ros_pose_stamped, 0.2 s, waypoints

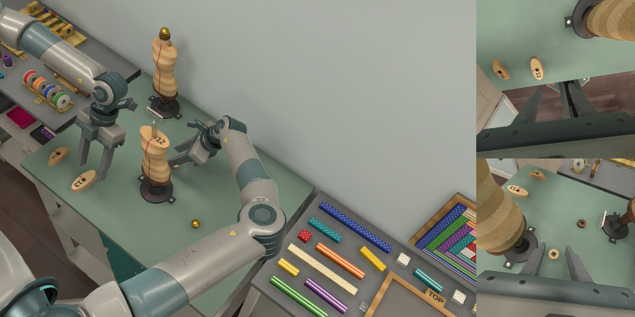R 659 25 57, -18 58 -80, 95 30 0, 48. L 435 126 131, -37 0 -93, 0 -100 0, 64. Base. Camera 51 -503 1199, 52 27 -81, 60 -79 13
right_pose: {position: {x: 0.6586, y: 0.0247, z: 0.0574}, orientation: {x: -0.561, y: -0.764, z: -0.189, w: 0.257}}
right_gripper: {position: 0.0484}
left_pose: {position: {x: 0.4352, y: 0.1262, z: 0.1309}, orientation: {x: 0.982, y: 0.000, z: -0.190, w: 0.002}}
left_gripper: {position: 0.0640}
base: {forward: 0.0000, left: 0.0000, turn_left: 0.000}

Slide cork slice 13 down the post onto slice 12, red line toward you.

right_pose: {position: {x: 0.6585, y: 0.0249, z: 0.0574}, orientation: {x: -0.561, y: -0.764, z: -0.189, w: 0.257}}
left_pose: {position: {x: 0.4343, y: 0.1659, z: 0.0792}, orientation: {x: 0.982, y: 0.000, z: -0.190, w: 0.001}}
base: {forward: -0.0001, left: -0.0001, turn_left: 0.000}
